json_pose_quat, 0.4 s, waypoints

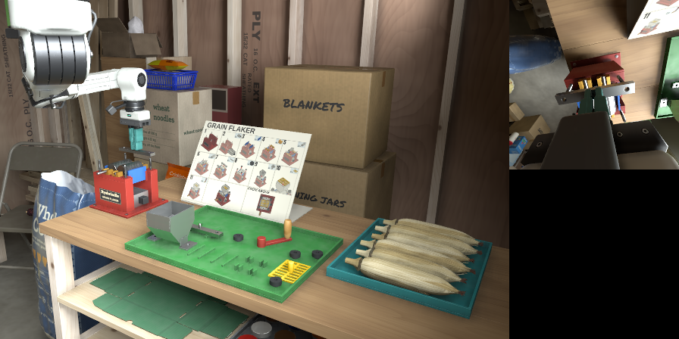R 843 330 195, 0 0 -100, -1 -100 0, 7. Base. Camera -237 -798 544, 82 50 -27, 52 -85 2
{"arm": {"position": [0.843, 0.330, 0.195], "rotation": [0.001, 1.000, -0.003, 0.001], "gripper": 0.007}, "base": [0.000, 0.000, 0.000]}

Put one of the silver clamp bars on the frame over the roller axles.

{"arm": {"position": [0.843, 0.329, 0.192], "rotation": [0.000, 1.000, -0.003, 0.002], "gripper": 0.000}}
